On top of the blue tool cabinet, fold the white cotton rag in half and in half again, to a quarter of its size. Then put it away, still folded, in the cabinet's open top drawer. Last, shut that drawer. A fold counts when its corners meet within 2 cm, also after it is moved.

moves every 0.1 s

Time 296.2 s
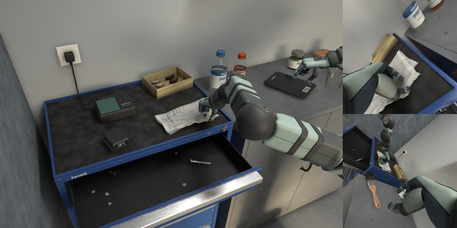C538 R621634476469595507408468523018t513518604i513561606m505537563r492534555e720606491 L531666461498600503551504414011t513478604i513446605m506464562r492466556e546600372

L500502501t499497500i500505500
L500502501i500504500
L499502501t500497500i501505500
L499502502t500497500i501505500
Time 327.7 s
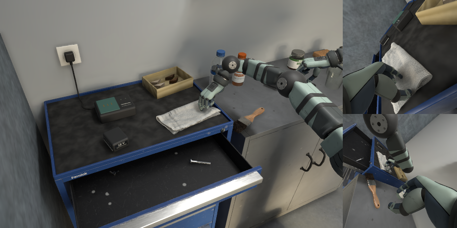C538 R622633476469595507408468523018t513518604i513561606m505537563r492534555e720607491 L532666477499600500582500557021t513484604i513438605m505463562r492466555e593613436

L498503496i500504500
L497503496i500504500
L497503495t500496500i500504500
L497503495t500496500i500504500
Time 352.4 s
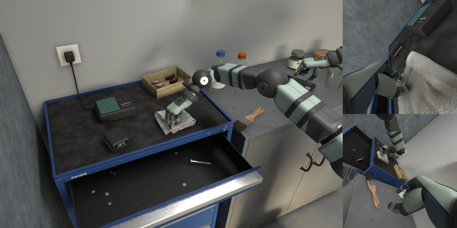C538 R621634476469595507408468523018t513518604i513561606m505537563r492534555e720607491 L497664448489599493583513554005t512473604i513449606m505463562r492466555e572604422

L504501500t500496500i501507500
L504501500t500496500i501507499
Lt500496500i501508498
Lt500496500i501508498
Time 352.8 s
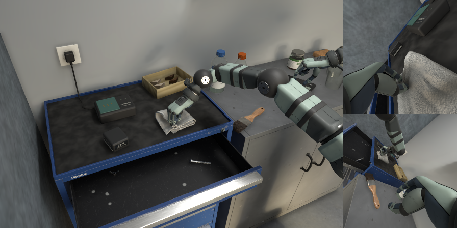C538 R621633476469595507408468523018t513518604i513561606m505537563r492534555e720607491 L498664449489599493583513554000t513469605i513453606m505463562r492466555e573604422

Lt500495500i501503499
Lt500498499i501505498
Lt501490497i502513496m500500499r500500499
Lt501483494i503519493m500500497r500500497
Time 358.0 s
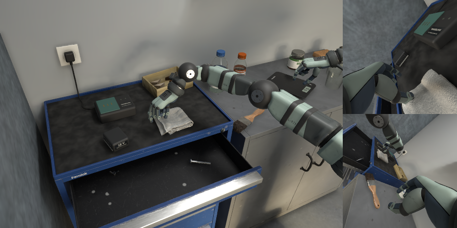C538 R621634476469595507408468523018t513518604i513561606m505537563r492534555e720607491 L483656445489599493583513554032t513491605i513430605m505463563r492466555e567614421

L504506498499504503500t500497500i500504500
L508512498497508505500
L510513499497508505500t501486499i501514499m500500498r500500499
L508511500498505503500t500498500i500502500m500501500r500500501
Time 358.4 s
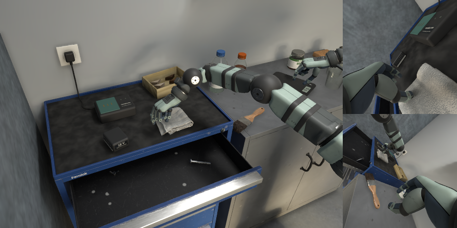C538 R621634476469595507408468523018t513518604i513561606m505537563r492534555e720607491 L485659445484598491586518548028t513488605i513434605m505463563r492466555e568606419

L504510499499502502500r500500501
L502510499m500500501
L501506499
Li500499500
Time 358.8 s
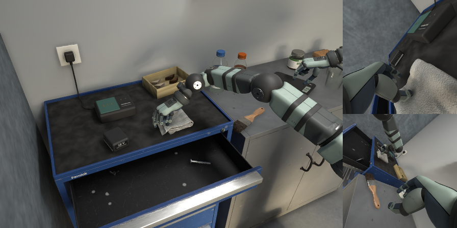C538 R621634476469595507408468523018t513518604i513561606m505537563r492534555e720607491 L486663445481598491587521545024t513485604i513435605m505463563r492466556e568606419

hold
Lt500503500
L501501498500500499500t500499500i500502500
L501500498503500494500t500498500
L501500498505500489500t501491499i501508499m500500498r500500498
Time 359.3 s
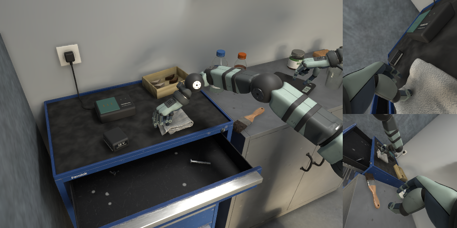C538 R621634476469595507408468523018t513518604i513561606m505537563r492534555e720607491 L486663445483598491587519545023t513485604i513435605m505463563r492466556e567606418

L500501497507500487500t500501500i500501500m500500499r500500499
L499503497507500487500t500502500
L499502497507500487500t499504501m500500501r500500501
L500502498507500487500
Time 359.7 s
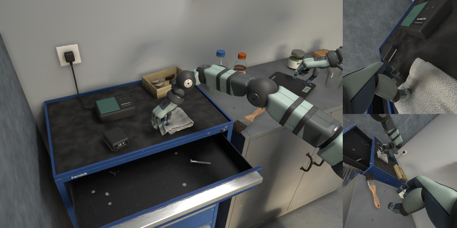C538 R621634476469595507408468523018t513518604i513561606m505537563r492534555e720607491 L486664445502600501589498546020t513482604i513438605m505463562r492466555e563609416

L500504498507500487500t500503500
L501504498506500488500t500502500
L502502497503500493500
L502501498
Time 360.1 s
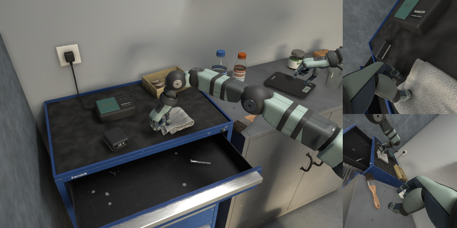C538 R621633476469595507408468523018t513518604i513561606m505537563r492534555e720607491 L486666445521597510586477545022t513485604i513437605m505463562r492466556e560614414

hold
hold
L503501499501500499500t500498500i500501500
L503501499502500497500t500495500i500505500
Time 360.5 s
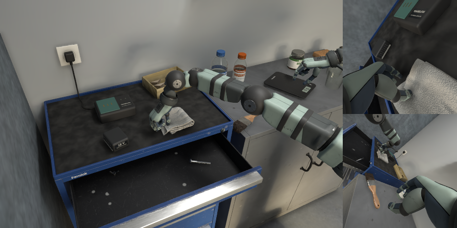C538 R621633476469595507408468523018t513518604i513561606m505537563r492534555e720607491 L486666445521597510586477545022t513485605i513437605m505463562r492466556e560614414

L504501499502500496500t500494500i500508500
L504501499502500495500i500505500
L504501500503500494500t500495500i500505500
L504501500504500494500t500495500i500504500
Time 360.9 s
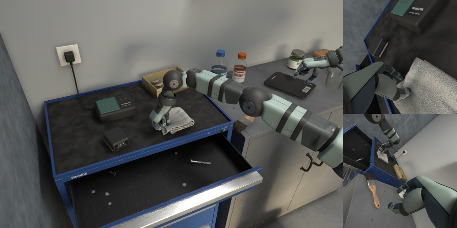C538 R621634476469595507408468523018t513518604i513561606m505537563r492534555e720607491 L487666446528595514584468543013t513479605i513444605m505463562r492466556e559615413

L504501499504500494500t500496500
L503501499503500494500t501490497i502510497m500500499r500500499
Lt502480493i504519493m500500497r500500497
Lt502479492i503519492
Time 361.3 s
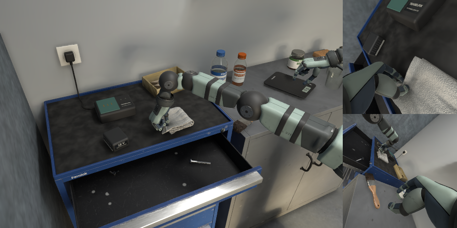C538 R621634476469595507408468523018t513518604i513561606m505537563r492534555e720607491 L488666446536592518582460542000t514471603i515454603m505463561r492466554e557617411

Lt501486495i501511495m500500497
Lt500489497i498508497m500500497r500500498
Lr500500498
Lt502479491i502518491m500500497r500500498
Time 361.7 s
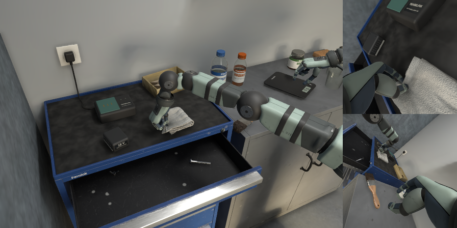C538 R621634476469595507408468523018t513518604i513561606m505537563r492534555e720607491 L488666446536592518582460542000t512470603i514454603m505463557r492466551e557617411

Lt504474488i505523488r500500498
Li505523487m500500498r500500498
Lt504474487m500500498r500500498
Lt504473487i505524487m500500498r500499498
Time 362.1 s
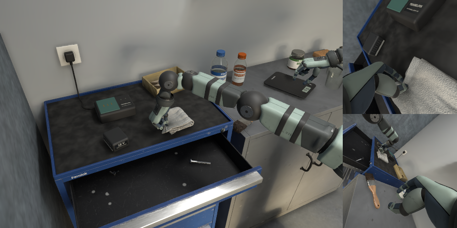C538 R621633476469595507408468523018t513518604i513561606m505537563r492534555e720607491 L488666446536592518582460542000t512469603i514455604m506463555r492466549e557617411

L503499498m500499498
Li505524486
Lt504472486i505525485r500499499
hold
hold
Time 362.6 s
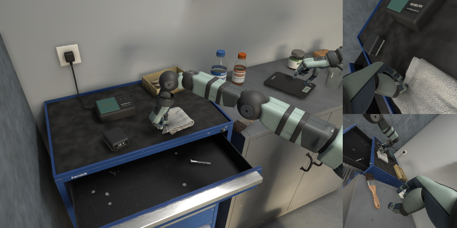C538 R621633476469595507408468523018t513518604i513561606m505537563r492534555e720607491 L488666446536592518582460542000t513469604i514455604m506462553r492465547e557616411

L502495500498500504500r499499500
L503490500496500508500
L505488500496500510500
L505488500496500510500
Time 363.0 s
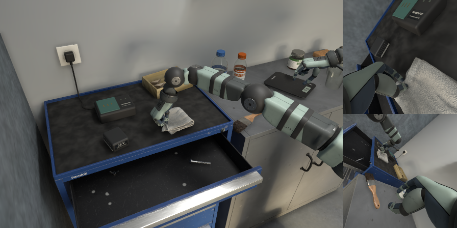C538 R621634476469595507408468523018t513518604i513561606m505537563r492534555e720607491 L488662446525596513585472544000t513469603i514455604m506462553r491464547e560612413

L504492499497500506500e506500507
Le502505504
hold
hold
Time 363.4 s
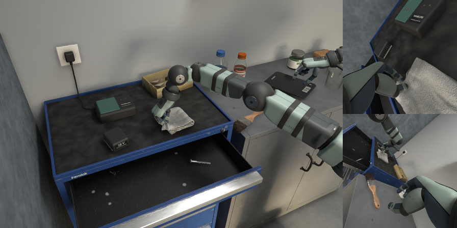C538 R621634476469595507408468523018t513518604i513561606m505537563r492534555e720607491 L489661446522597511586475544000t512469603i514455604m506462553r491464547e561611415

hold
L504494500
L505490501
L506489501
